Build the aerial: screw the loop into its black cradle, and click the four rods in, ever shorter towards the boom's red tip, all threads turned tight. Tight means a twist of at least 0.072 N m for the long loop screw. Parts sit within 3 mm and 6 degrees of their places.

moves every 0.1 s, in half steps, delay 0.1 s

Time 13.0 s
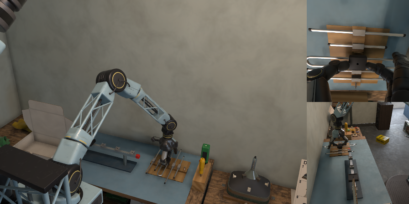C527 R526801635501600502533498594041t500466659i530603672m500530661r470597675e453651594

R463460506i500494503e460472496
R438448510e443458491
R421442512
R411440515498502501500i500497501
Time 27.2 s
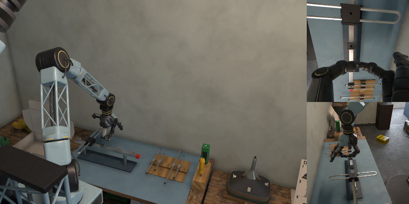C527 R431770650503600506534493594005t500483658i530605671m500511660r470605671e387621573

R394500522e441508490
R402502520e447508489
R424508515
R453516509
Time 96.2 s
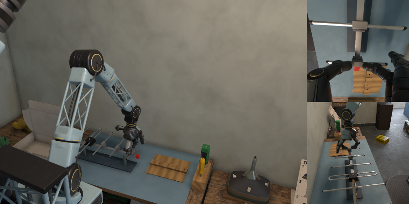C527 R473780631501600502533498594026t500473657i530595676m500522659r470595676e430619573

R500510500
R500502500
R500496500
R500492500
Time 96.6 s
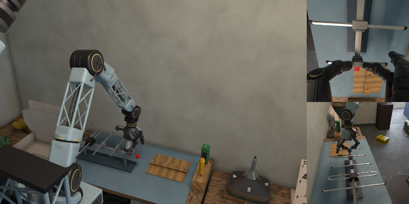C527 R473780631501600502533498595026t500473658i530595676m500522660r470595676e430619573

hold
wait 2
R500500500
hold
hold
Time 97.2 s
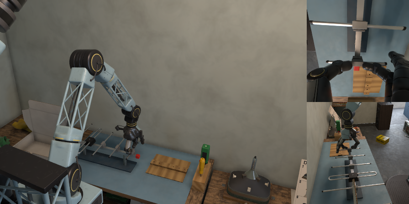C527 R473780631501600502533498594025t500473659i530595676m500522661r470595676e430619573

hold
R500498500t500505497m500491496
R500494500t500501500m500498500
R500488500t500499500m500501500
R499478498502500499500
R495464491510500497500t500498500i500504498m500503500r500504498
R492448484519500493500t500496500i500515492m500506500r500515492
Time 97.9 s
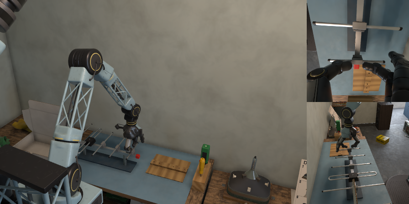C527 R473776631501600504533496594026t500473659i530595676m500522661r470595676e429618571

R488432472524500490500t500497499i500517491m500505499r500517491e469440415
R484424465525500487500i500516490r500516490
R482424462527500486500t500500499i500514490r500514490
R484426461528500488500i500512491r500512491
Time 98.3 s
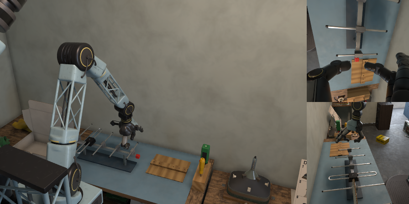C527 R470762625510597522531476592034t500470658i530613666m500528660r470613666e424606553

R484446461526500489500i500509493
R482474462522500491500r500506496
R487494475514500493500i500502498
R496498488
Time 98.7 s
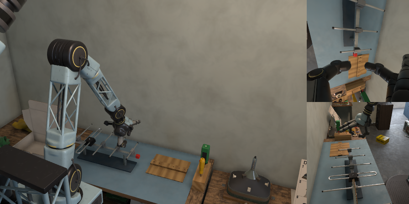C527 R467752617518590540528456585034t500470657i530624658m500528660r470625657e423596529

hold
Rr500501499
hold
hold
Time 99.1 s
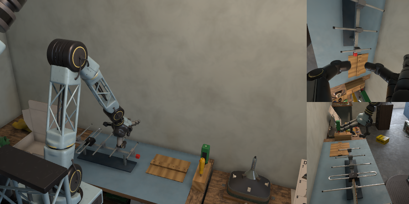C527 R467752617518590540528456585034t500470657i530625657m500528660r470623658e423596529

hold
hold
hold
hold
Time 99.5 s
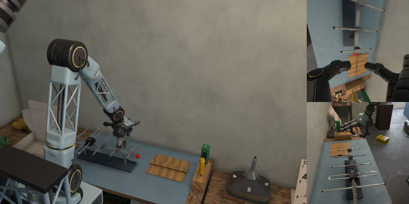C527 R467752617518590540528456585034t500470657i530625657m500528660r470623658e423596529

hold
hold
hold
hold
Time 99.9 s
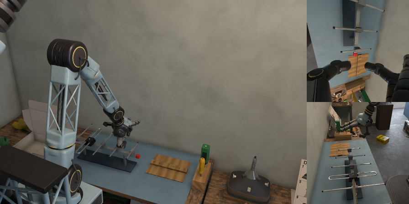C527 R467752617518590540528456585034t500470657i530625657m500528660r470623658e423596529

done
